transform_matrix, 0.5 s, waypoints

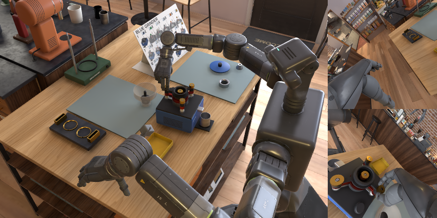R 562 -211 186, 1 0 -100, -23 97 0, 17, tips 16 32 124, 24 64 125, 6 63 124, -10 42 56, -22 42 51. L 398 486 409, 0 0 -100, -100 0 0, 96, tips 15 12 123, 21 -106 124, 4 -106 125, -13 -107 122, -28 -104 102. Base. Camera 27 858 1142, 34 -65 -68, -90 -44 -2
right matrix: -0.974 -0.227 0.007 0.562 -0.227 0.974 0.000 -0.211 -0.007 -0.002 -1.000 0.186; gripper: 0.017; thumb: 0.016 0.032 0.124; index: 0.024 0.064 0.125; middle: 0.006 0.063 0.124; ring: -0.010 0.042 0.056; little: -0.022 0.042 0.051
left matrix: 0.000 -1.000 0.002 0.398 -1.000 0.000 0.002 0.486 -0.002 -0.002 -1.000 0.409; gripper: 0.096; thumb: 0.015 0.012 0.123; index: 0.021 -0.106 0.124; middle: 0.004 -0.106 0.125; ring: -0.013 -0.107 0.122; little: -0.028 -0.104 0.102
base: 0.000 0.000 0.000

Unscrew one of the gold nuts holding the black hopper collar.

right matrix: -0.789 -0.614 -0.003 0.562 -0.614 0.789 -0.005 -0.209 0.006 -0.002 -1.000 0.187; gripper: 0.002; thumb: 0.015 0.046 0.119; index: 0.022 0.057 0.123; middle: 0.006 0.058 0.122
left matrix: -0.001 -1.000 0.002 0.399 -1.000 0.001 0.001 0.488 -0.001 -0.002 -1.000 0.408
base: 0.000 0.000 -0.001
